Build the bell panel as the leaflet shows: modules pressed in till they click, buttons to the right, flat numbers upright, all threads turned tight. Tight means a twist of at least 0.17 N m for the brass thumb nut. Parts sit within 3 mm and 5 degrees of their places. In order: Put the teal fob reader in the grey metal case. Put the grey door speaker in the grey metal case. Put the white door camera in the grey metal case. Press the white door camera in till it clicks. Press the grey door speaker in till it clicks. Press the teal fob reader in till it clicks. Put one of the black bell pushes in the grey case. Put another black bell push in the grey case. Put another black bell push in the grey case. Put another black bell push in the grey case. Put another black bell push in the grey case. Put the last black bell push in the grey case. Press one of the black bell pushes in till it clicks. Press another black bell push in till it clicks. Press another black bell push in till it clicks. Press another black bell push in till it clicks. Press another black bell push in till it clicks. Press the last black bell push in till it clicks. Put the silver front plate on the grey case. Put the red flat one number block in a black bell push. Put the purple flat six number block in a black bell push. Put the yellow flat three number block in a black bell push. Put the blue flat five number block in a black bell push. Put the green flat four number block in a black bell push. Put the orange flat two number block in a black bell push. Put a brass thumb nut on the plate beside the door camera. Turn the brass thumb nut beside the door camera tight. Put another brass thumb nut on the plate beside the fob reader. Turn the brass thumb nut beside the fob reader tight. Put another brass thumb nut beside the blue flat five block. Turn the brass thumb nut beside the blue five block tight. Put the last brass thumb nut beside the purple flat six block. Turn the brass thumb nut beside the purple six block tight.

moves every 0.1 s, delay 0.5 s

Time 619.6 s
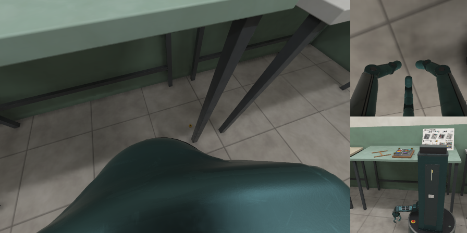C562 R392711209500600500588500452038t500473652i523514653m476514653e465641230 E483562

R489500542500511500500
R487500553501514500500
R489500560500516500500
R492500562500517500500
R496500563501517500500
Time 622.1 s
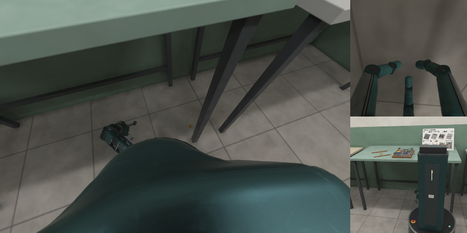C562 R420711326500600499492499400038t500473652i523514653m476514653e469641268 E483562

R557504525501515499500
R559505521501515499500
R560505517500515499500
R561505514500515500500
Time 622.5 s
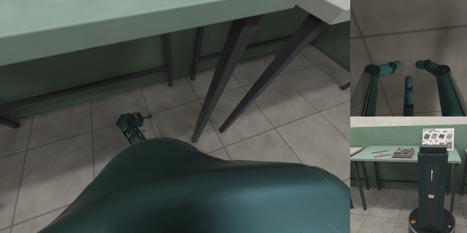C562 R441712342499600500469499405038t500473652i523514653m476514653e475641274 E483562

R561505511501515500500
R562506506501515499500
R563505503500515499500
R562504499500515499500
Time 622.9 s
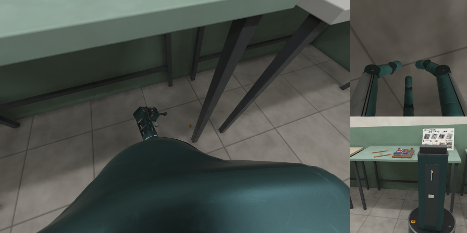C562 R464714352500600500450499414038t500473652i523514653m476514653e482641279 E483562

R560503496500515499500
R551503494500513499500
R541502494500511499500
R529501494500508499500
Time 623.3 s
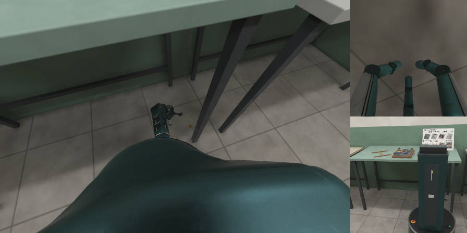C562 R490716357499600500432499427038t500473652i523514653m476514653e490640282 E483562

R521500495500505500500
R517500496500504500500
R515500496500504499500
R514500496500504499500
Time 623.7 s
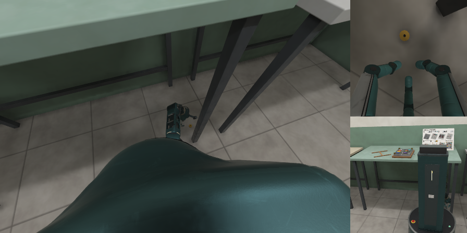C562 R514718356499600500418499442038t500473652i523514653m476514653e498640283 E483562

R513500496500503500500
R509500497500502500500
hold
hold
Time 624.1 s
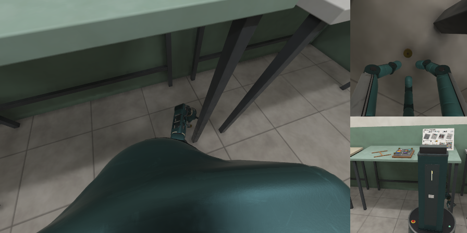C562 R525718354499600500413499450038t500473652i523514653m476514653e501640283 E483562

hold
hold
hold
hold
